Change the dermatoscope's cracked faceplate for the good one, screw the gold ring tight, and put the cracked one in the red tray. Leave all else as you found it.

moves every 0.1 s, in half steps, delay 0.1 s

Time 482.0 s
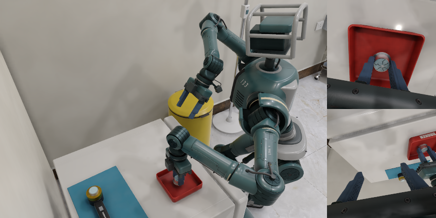C538 R515686474450582472548500412079e549631563 L506721417500600500543500410031e569680378

hold
hold
L500500500
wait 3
L500500500500500500517
L500502500
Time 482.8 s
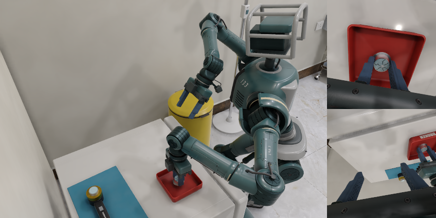C538 R515686474450582472548500412079e549631563 L506721417500600500543500410031e569680378

hold
hold
hold
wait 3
L500494500
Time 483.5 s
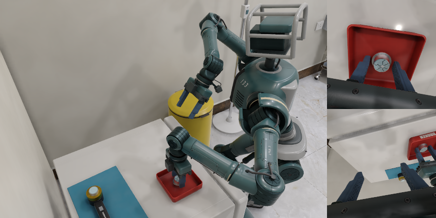C538 R515686474450582472548500412079e549631563 L506721417500600500543500410048e569680378

L500478500
L500458500500500500532
L500442500
L507436503
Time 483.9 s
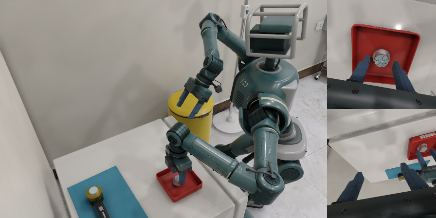C538 R515686474450582472548500412079e549631563 L506715417500600500543500410053e568679378

L520438508
L528444513
L531454513
L529462514
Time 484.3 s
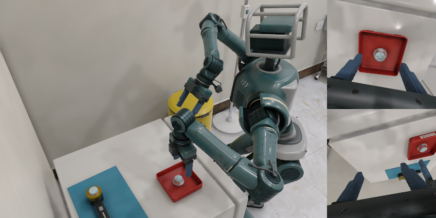C538 R515686474450582472548500412079e549631563 L510702419500600500542500409080e567677378

L524470515
L518478512e501492502
L512484507e503492501
Re500500500 L511488505e509482499
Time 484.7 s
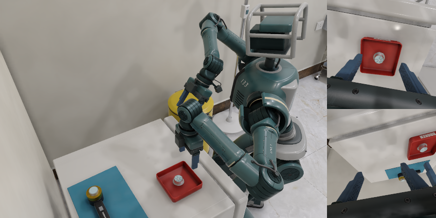C538 R515686474450582472548500412079e549631563 L515696422500600500543500410080e567676378

L508492504e509486499
L508488504e507484500
hold
hold
